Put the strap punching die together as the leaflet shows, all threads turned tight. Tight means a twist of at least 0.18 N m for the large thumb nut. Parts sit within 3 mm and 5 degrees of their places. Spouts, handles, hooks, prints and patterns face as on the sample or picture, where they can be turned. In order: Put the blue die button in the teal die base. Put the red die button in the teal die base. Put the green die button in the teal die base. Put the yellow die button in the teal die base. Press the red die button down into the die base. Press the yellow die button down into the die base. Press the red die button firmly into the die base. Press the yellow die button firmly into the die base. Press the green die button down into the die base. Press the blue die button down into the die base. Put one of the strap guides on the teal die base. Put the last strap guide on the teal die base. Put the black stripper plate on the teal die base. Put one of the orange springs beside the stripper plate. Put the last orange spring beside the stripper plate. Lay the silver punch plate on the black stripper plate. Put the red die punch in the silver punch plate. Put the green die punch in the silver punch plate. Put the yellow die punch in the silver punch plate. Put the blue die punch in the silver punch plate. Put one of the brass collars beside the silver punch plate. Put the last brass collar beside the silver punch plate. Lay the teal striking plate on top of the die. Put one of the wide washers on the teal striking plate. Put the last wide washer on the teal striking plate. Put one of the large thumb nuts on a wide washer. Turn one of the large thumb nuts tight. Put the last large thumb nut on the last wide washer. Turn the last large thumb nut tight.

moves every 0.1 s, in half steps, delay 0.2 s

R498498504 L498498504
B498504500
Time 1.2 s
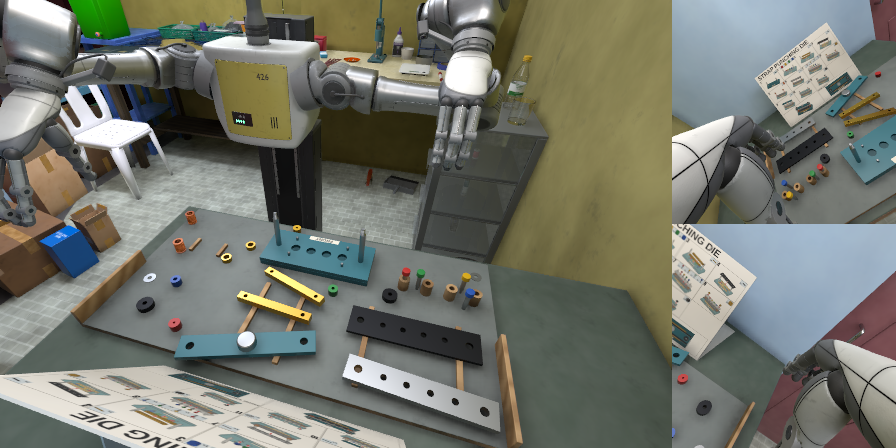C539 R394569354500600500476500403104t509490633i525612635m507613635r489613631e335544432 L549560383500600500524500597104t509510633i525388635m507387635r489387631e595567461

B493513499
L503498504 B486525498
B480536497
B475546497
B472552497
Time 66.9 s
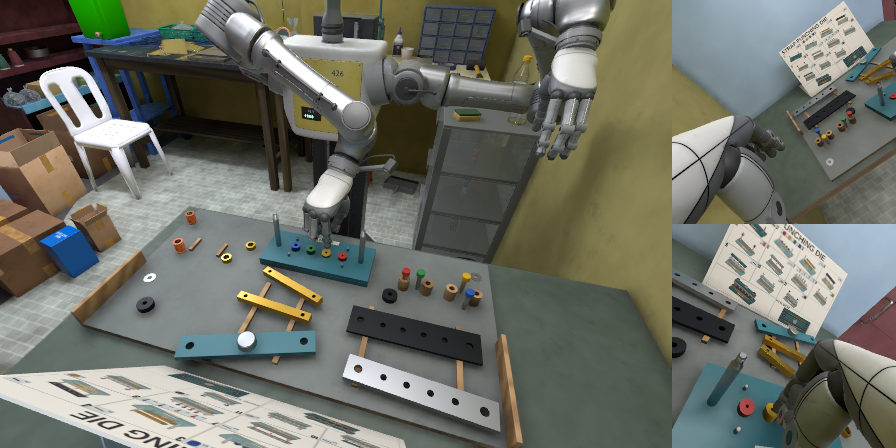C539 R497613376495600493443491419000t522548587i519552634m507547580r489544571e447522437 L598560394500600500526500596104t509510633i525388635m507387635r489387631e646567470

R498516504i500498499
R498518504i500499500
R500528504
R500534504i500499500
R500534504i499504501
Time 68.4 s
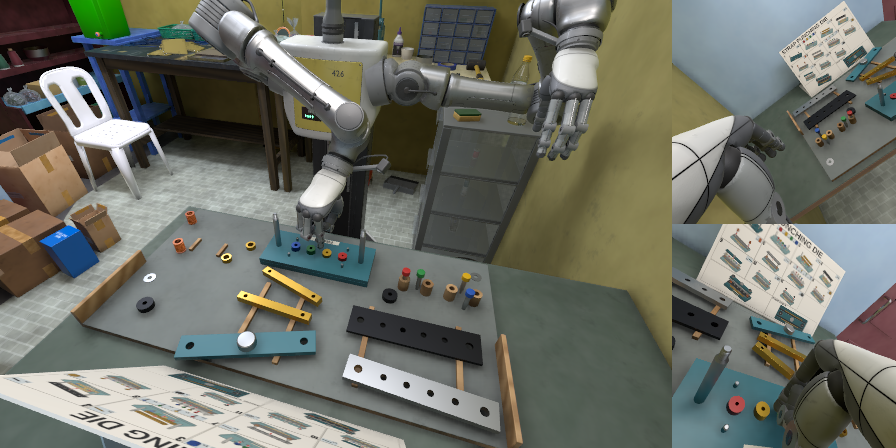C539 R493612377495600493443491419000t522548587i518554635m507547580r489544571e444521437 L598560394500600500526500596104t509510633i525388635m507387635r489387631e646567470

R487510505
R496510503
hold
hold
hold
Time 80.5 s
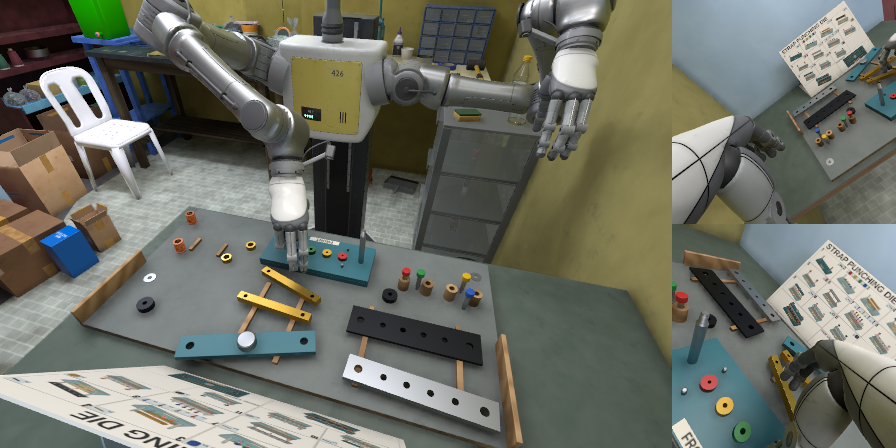C539 R483611368500600500506500400074t511507634i525600636m507593635r489544571e416523439 L598560394500600500526500596104t509510633i525388635m507387635r489387631e646567471

R487500467497516501500t502510500i501489500m500489500
R484500468498516499500t501509500i500489500m500489500
R486500469500516500500t501509500i500489500m500495500
R485500466500516500500t501508500i500489500m500495500
R485500466498516499500t500502500i500490500
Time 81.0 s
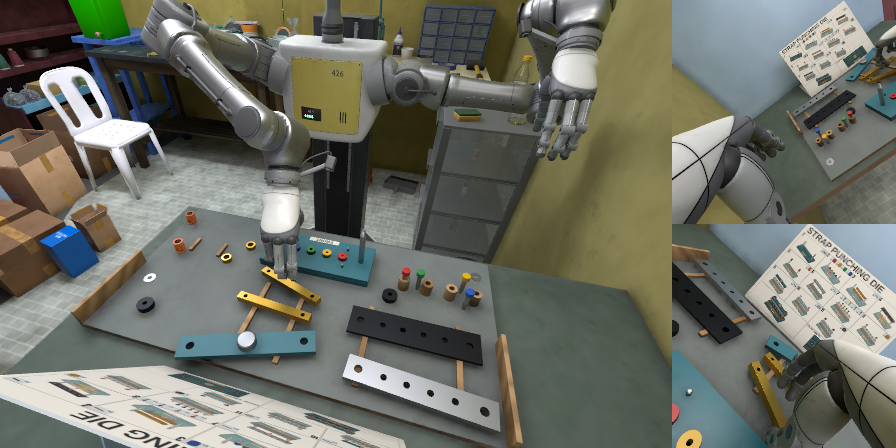C539 R480611359500600500493500400041t514523634i526584635m507575635r489544571e420526437 L598560394500600500526500596104t509510633i525388635m507387635r489387631e645567470

R487500467498516499500t500503500i500496500
R486498469499514502500t500499500i500501500
R487498472499514502500t501510498i500497499m500495498r500500498
R488500474497514501500t500501500i500499500m500501500r500499500
R489500475498512499500t500505499i500497500m500498499r500500499
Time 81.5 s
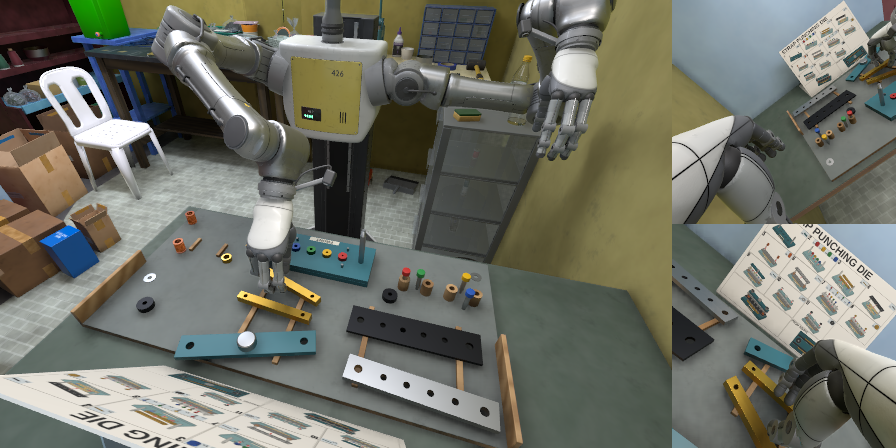C539 R477611350500600501480501402026t515529634i525572635m507571635r489544571e425531434 L598560394500600500526500596104t509510633i525388635m507387635r489387631e646567471

R490502478498510499500t501512496i499494498m500495498r500501498
R491502482500508500500t500498501i500499501m500501501r500500501
R493506490499506502500i500501501
R494508493497504501500m500505502
R495510496498504499500
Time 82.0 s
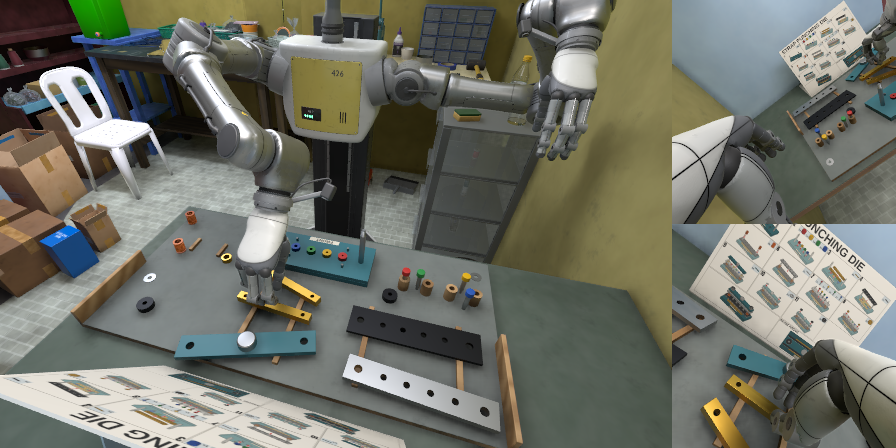C539 R474612343500600501469501405011t517540632i525567634m507566633r489544570e429535432 L598560394500600500526500596104t509510633i525388635m507387635r489387631e646567471

R496508498
R497504501t500499500
R499500502
hold
hold
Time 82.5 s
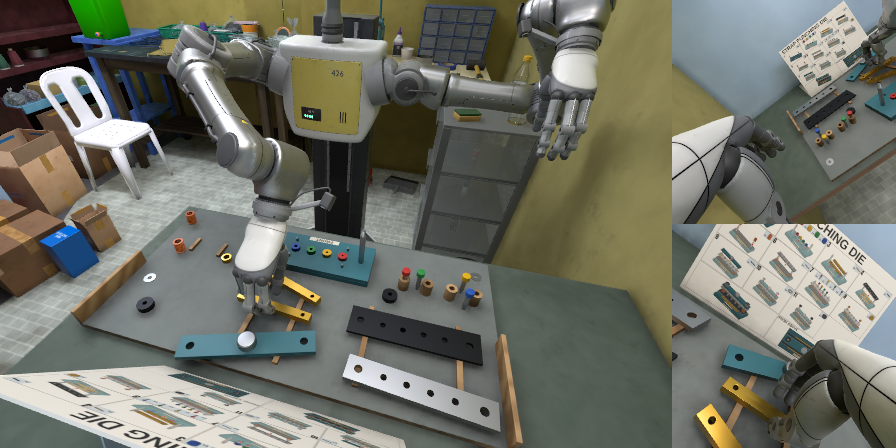C539 R473615341500600500466500406023t515531634i525570636m507571636r489543572e431538432 L598560394500600500526500596104t509510633i525388635m507387635r489387631e646567471

hold
hold
hold
R498496504
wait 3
R498506504
R498516504
R499520502
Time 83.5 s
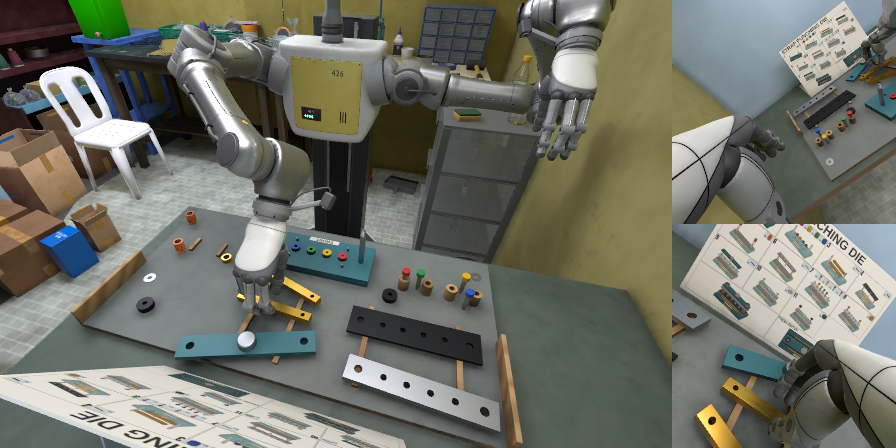C539 R474615341500600500466500406024t515531634i525570636m507571636r489543572e431537432 L598560394500600500526500596104t509510633i525388635m507387635r489387631e646567471

R499516502
R498510504
hold
hold
hold
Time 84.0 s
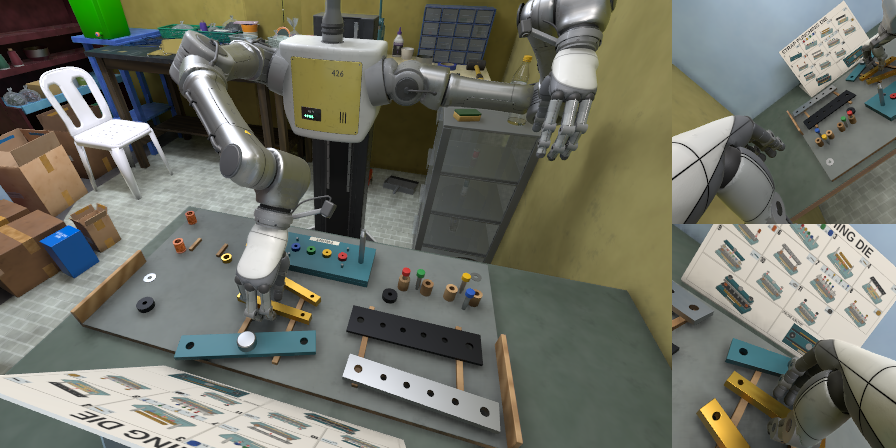C539 R474619341500600500466500406024t515531634i525570636m507571636r489543572e431540431 L598560394500600500526500596104t509510633i525388635m507387635r489387631e646567471

Rt501504500i500496500m500496500
Rt501505500i500494500m500495500
Rt501505500i500494500m500495500
Rt501505500i500494500m500494500
Rt500502500i500498500m500494500
Ri500498499m500499499
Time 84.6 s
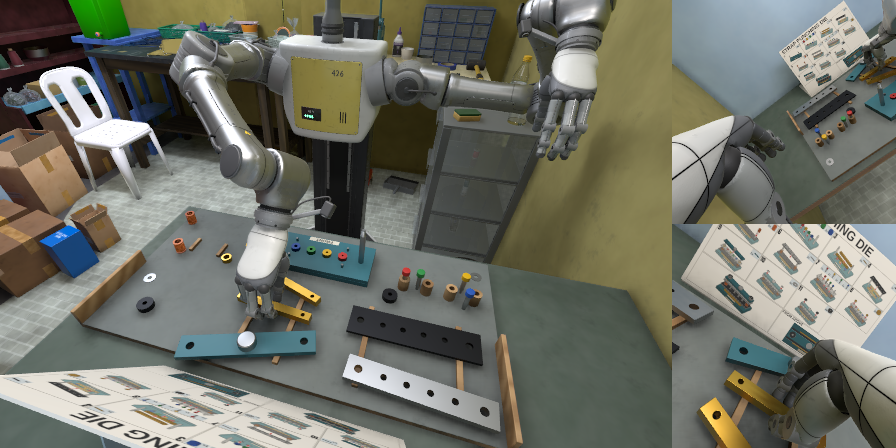C539 R474619341500600500466500406015t516535634i525566636m507566636r489543572e431540431 L598560394500600500526500596104t509510633i525388635m507387635r489387631e646567471

Rt501512496i499493497m500496497r500501498
Rt502523492i498489496m499491495r500500497
Rt503529488i497485495m499487494r500500497
Rt503528489r500500497
R497494501t503528488i498485494r500500497
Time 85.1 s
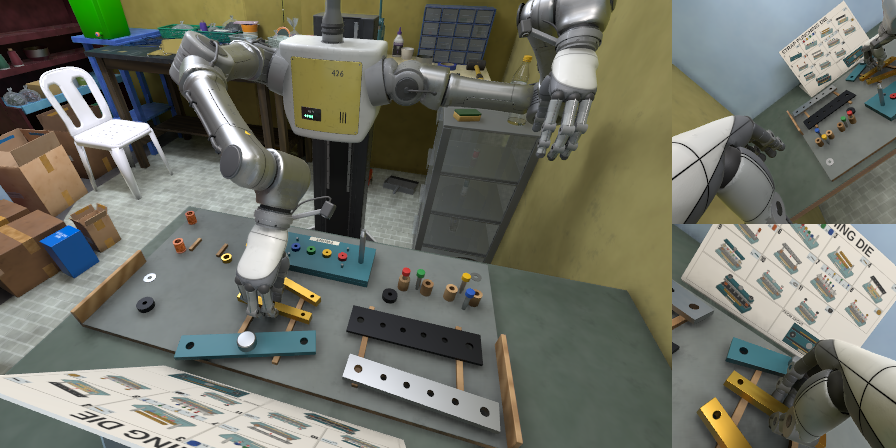C539 R474619341500600500466500406011t516537634i526563635m507564635r489543570e431540431 L598560394500600500526500596104t509510633i525388635m507387635r489387631e646567471

R497492501t503528488i498485494r500500497
R501482507t503528488r500500497
R506468516500500500500t503528489m499487494r500501497
R515454534500498500500t503528489r500501497
R527444557500496500500t503528489r500501497
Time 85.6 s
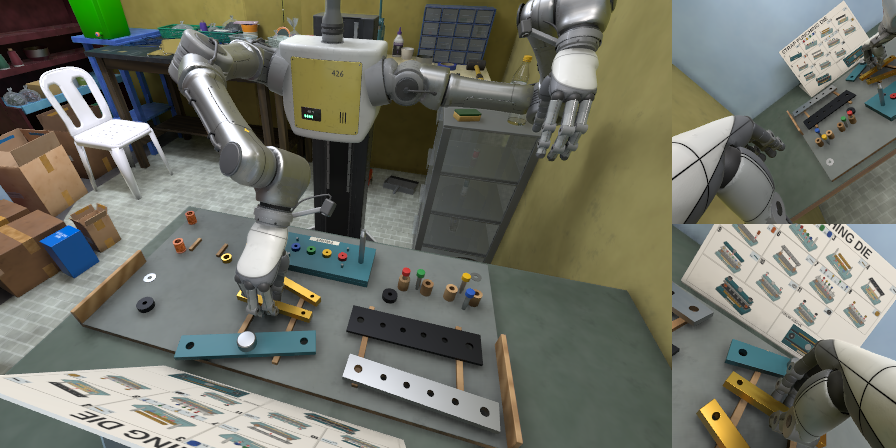C539 R474617341500600500466500406010t516537634i526563636m507563635r489543565e431539431 L598560394500600500526500596104t509510633i525388635m507387635r489387631e646567471

R536442574500496500500t503528488e497432521
R540440580502496501500t503528488r500501498e502430523
R541440583502496501500t503528488e502436523
R541440583502496501500t503528488r500502499e503440526
R539446582503494499500t503528488e506446525
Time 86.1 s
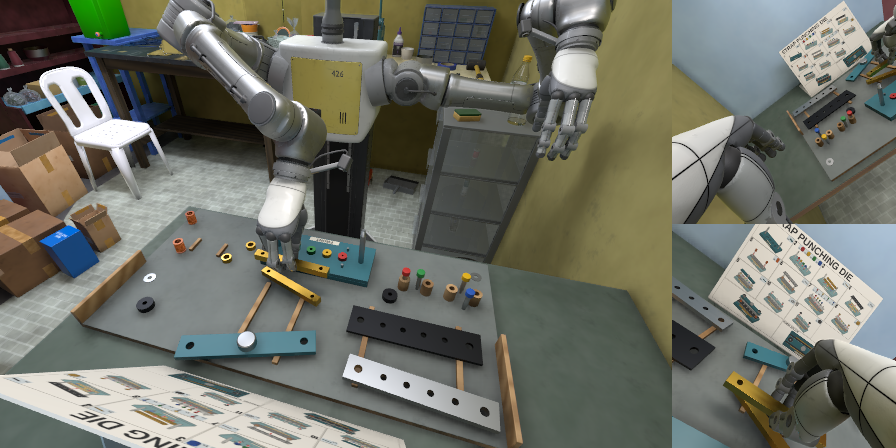C539 R482603358500600500469500405010t516537634i526563636m506563635r489545561e429523436 L598560394500600500526500596104t509510633i525388635m507387635r489387631e646567470

R542454581503494499500t503528489
R536478574t503528489
R529514562500496500500t503528489
R521548541t503528488
R510574522t503528488
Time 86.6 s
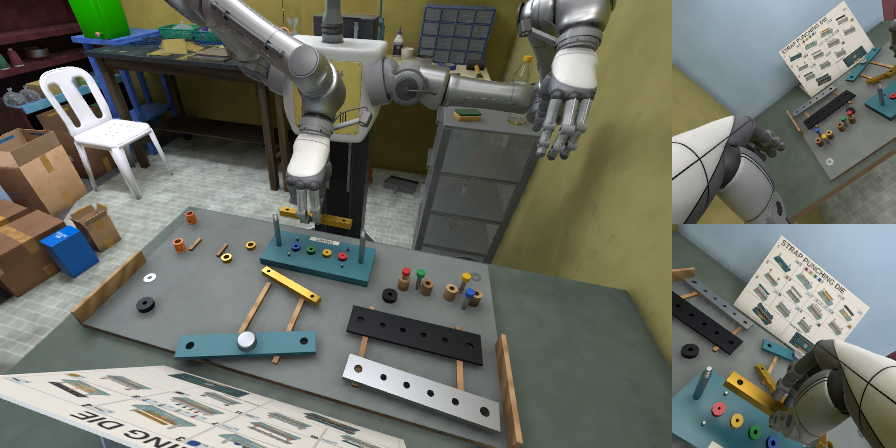C539 R492594378500600500473500404010t516537634i526563636m506563635r489547560e430508443 L598560394500600500526500596104t509510633i525388635m507387635r489387631e645567470

R502576510t503528488
R500562504502500501500t503528488
R498534504t502528488
R497512505t502528489
Rt502528489
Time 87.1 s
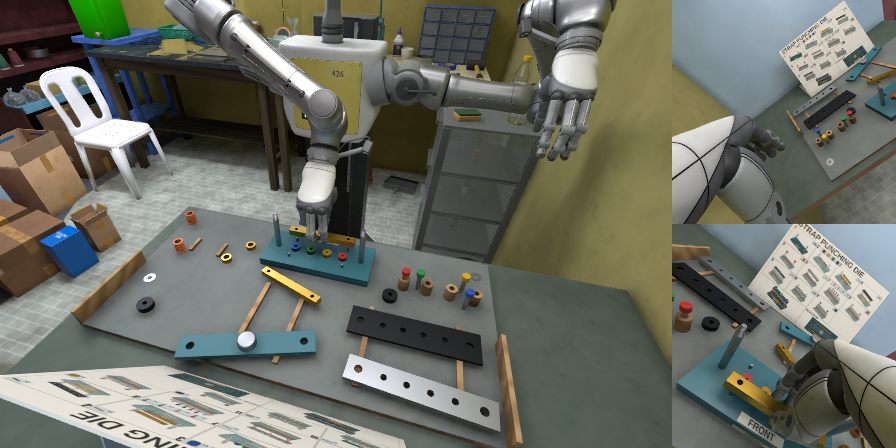C539 R495612382500600500474500403010t516537634i526563636m506563635r489547560e434514440 L598560394500600500526500596104t509510633i525388635m507387635r489387631e645567470

R498496504t502528489
R499496502t502528488
Rt502528488
Rt502528488
R498498504498502499500t502528488
R498500504496502498500t502528488
R499502502496502498500t502528489
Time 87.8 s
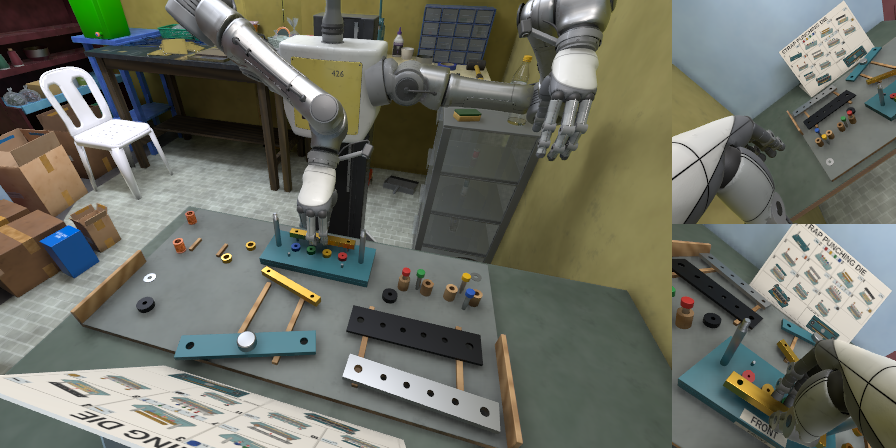C539 R494613382500600500474500403010t516537634i526563636m506563635r489547560e434515439 L598560394500600500526500596104t509510633i525388635m507387635r489387631e645567470

R499502502t502528489
Rt502528489
R498500504t502528488
R498502504t502528488m500488494
R498502504t502528488
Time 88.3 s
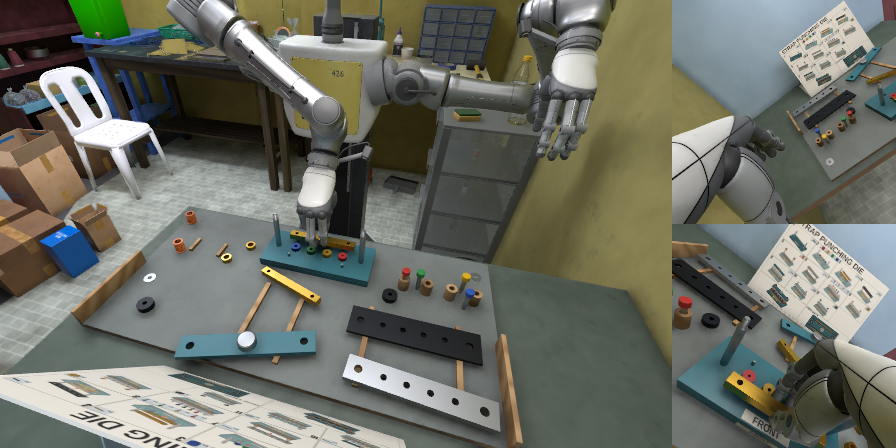C539 R495614382500600499473499404010t516537634i526563636m506563635r489547560e435516439 L598560394500600500526500596104t509510633i525388635m507387635r489387631e645567470

R499500502t502528488
R499500502t502528488
R499500502t502528488
Rt502528488
Rt502528488
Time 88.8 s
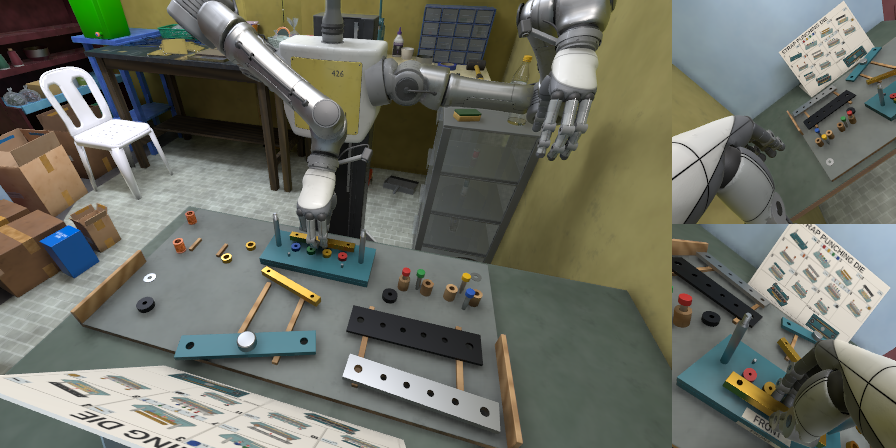C539 R494615382500600499473499404010t516537634i526563636m508563635r489547560e435516439 L598560394500600500526500596104t509510633i525388635m507387635r489387631e645567470

Rt502528488
Rt502528488
Rt502528488
R498498504t502521492i497489496m499491496
Rt500507498i499496499m500497499
Rt500499500i500501500m500501500
hold
R499498502i500501500m500501500
Rt500500499i500501500m500501500
Rt500498500i500504500m500504500
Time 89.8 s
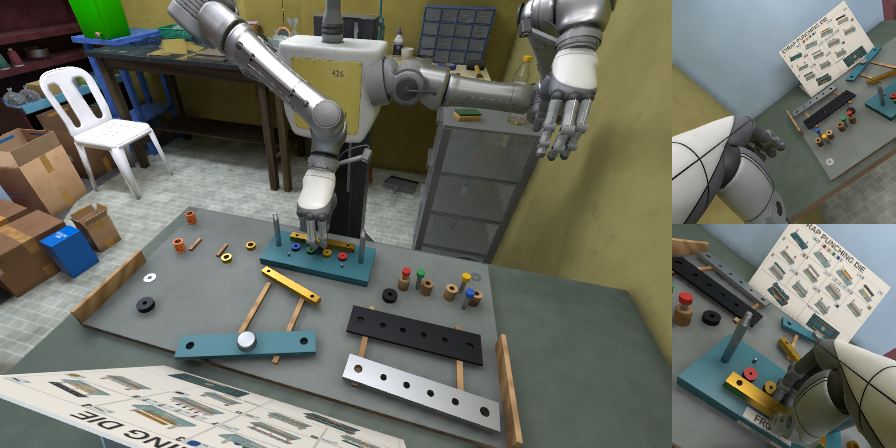C539 R494615382500600498473499404014t516535634i526564636m508564635r489547560e435517438 L598560394500600500526500596104t509510633i525388635m507387635r489387631e646567470

Rt499495500i500508500m500507500r500499503
Ri500509500m499508500r500499506
Rt500498500i500509500m499507500
Ri500508501m499505501r500499506
Ri500505500m500502501r500498505
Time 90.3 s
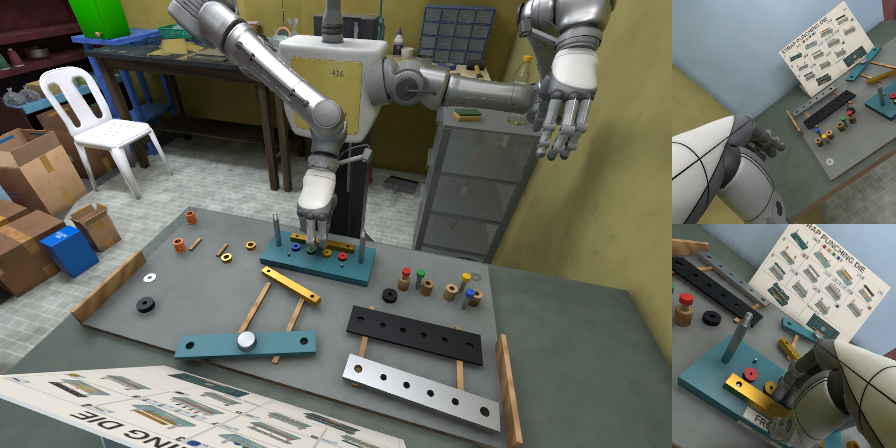C539 R495615382500600499473499404022t515530634i525567635m507569635r489546563e435517438 L598560394500600500526500596104t509510633i525388635m507387635r489387631e646567470

Rm500500501r500498504
R498494504
R498486504i500498501m500499501r500500501
R496470498500502500500i500496500r500500501
R492460489500506500500i500496500m500498500
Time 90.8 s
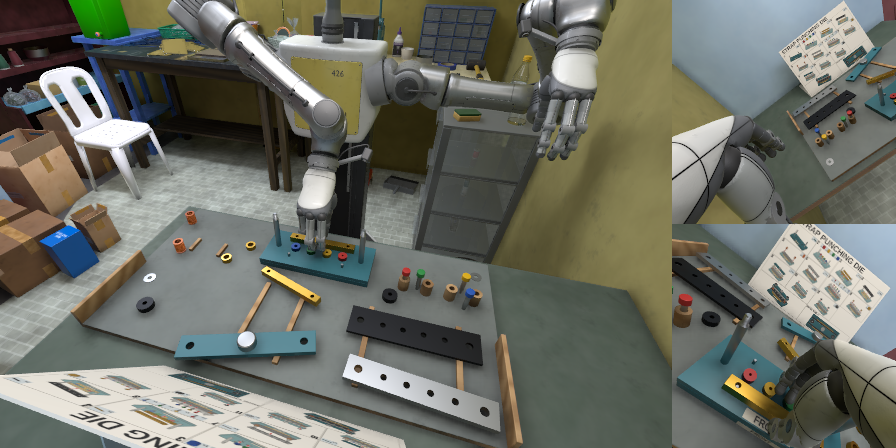C539 R494615382500600498473499404028t515531634i525575635m507573635r489543570e435516439 L598560394500600500526500596104t509510633i525388635m507387635r489387631e646567470

R480472471501512498500
R471490449500520496500i500499500
R459506426500528491500e501538483
R452512414500532491500
R454512419499532493500
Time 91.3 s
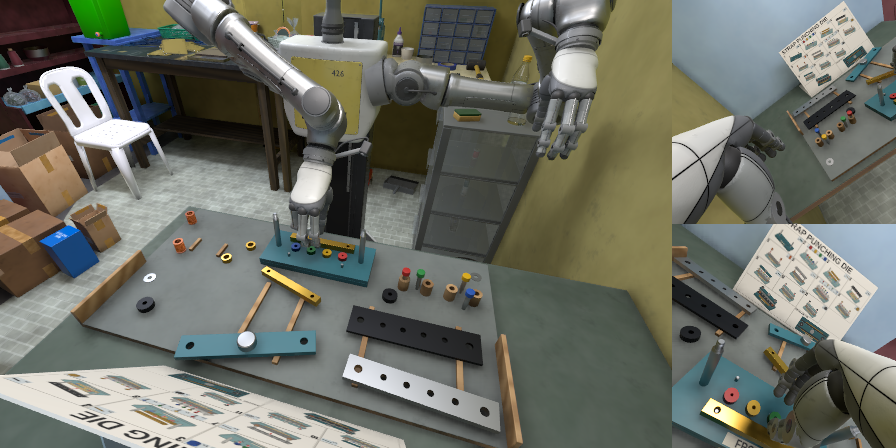C539 R491609375502600499464499407025t515531634i525571635m507571636r489543571e433516439 L598560394500600500526500596104t509510633i525388635m507387635r489387631e646567470

R461512431498526495500
R475518455498518495500
R486522478499510497500
R494514493
R497504501
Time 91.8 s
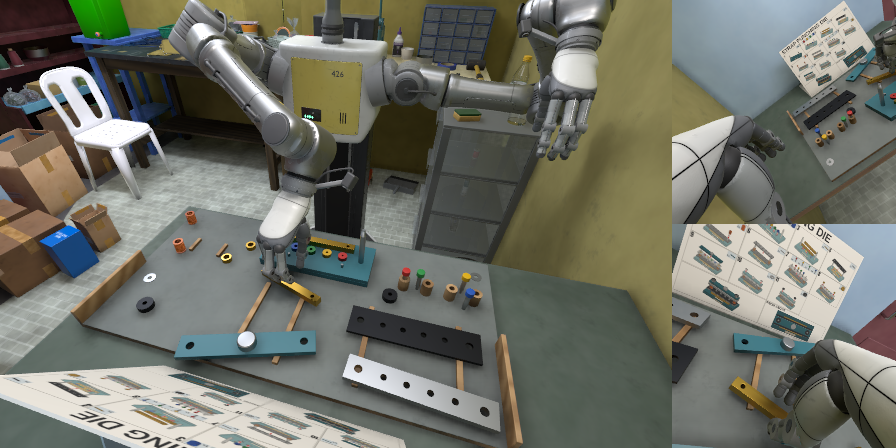C539 R481613355508600499442503418024t515531634i525571635m507571636r489543571e434528434 L598560394500600500526500596104t509510633i525388635m507387635r489387631e646567470

hold
hold
R491504505
R487514505498500499500
R489520504
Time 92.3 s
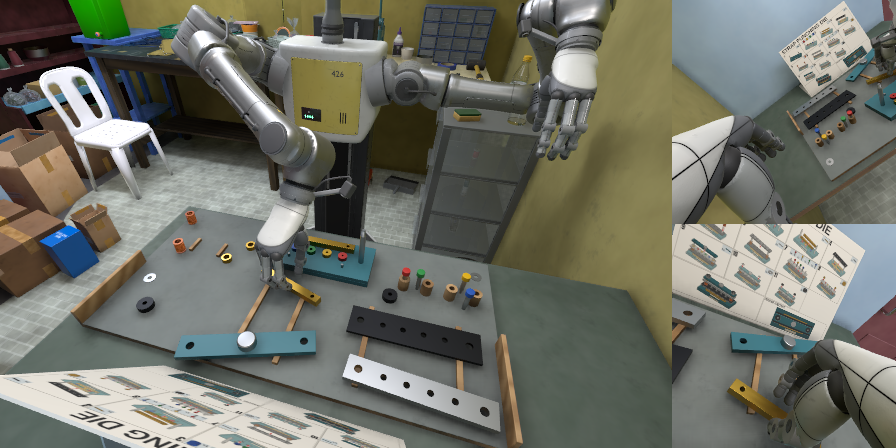C539 R481615354508600498441503419024t515531634i525571635m507571636r489543571e435530434 L598560394500600500526500596104t509510633i525388635m507387635r489387631e646567470

R496520503
R498512504
hold
R498498504
hold
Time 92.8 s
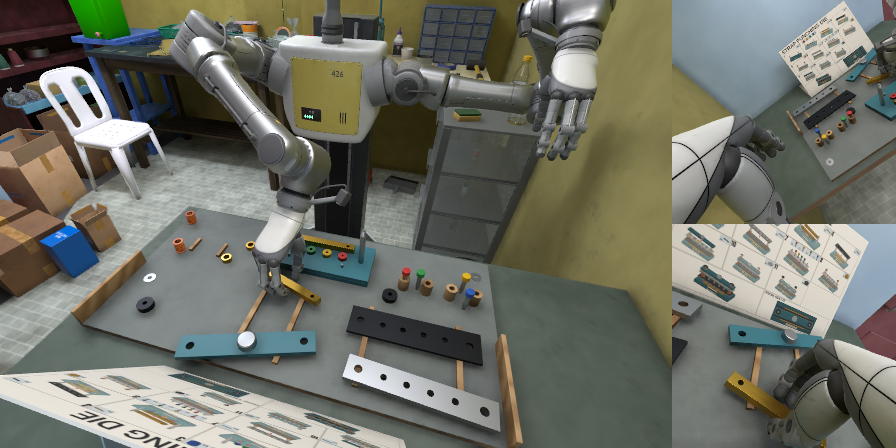C539 R479620354508600498441503419024t515531634i525571635m507571636r489543571e433532433 L598560394500600500526500596104t509510633i525388635m507387635r489387631e645567470

R499498502t500501500i500499500m500497499
Rt501504500i500496500m500494499
Ri500496500
Rt501504500i500496500m500496500
Rt501504500i500495500m500496500
Rm500496500
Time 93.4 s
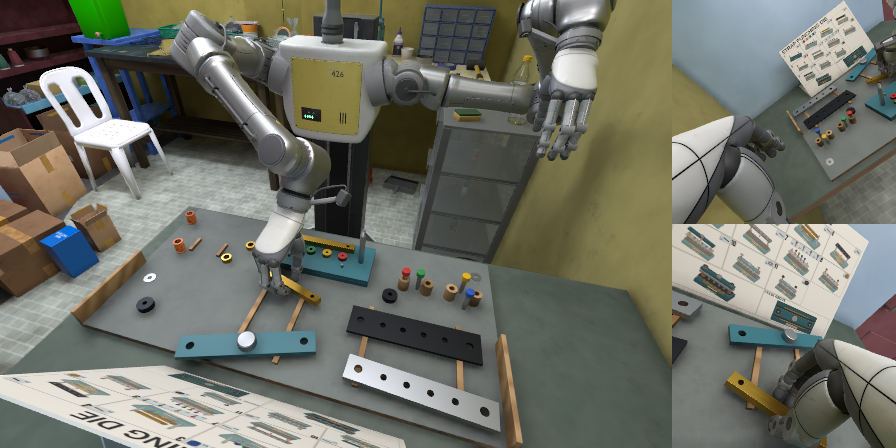C539 R479620354508600498441503419017t516534634i525567635m507565635r489543571e433532433 L598560394500600500526500596104t509510633i525388635m507387635r489387631e646567470

Rt500499500i500495500m500501500
Rt500506498i500498499m500498499
Rt502517494i499494497m500493496r500500497
Rt503527489i498489495m499488494
Rt503528489i498488495m499487494r500500497
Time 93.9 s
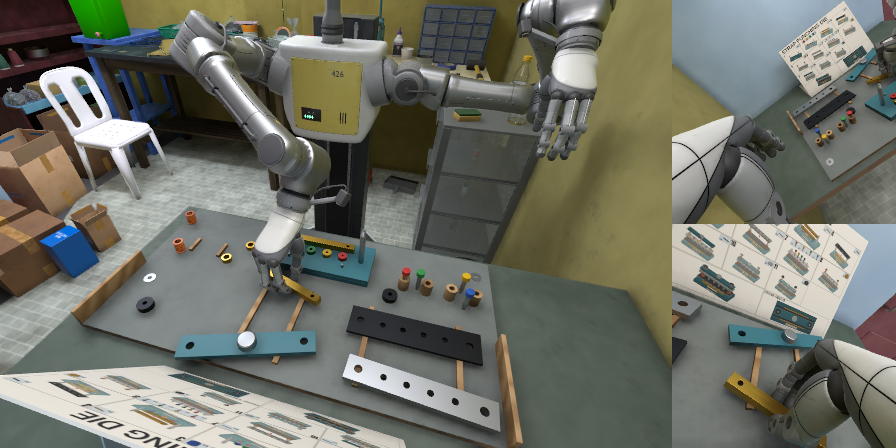C539 R479620354508600498441503419013t516535634i526564635m507564635r489543571e433532433 L598560394500600500526500596104t509510633i525388635m507387635r489387631e646567470

R499494502t503527490r500500497
R498488504t503526490r500500497
R500472504500498500500t503526489r500500497
R505458509499494502500t502526490r500500497
R516458523500486504500t502526490r500501497
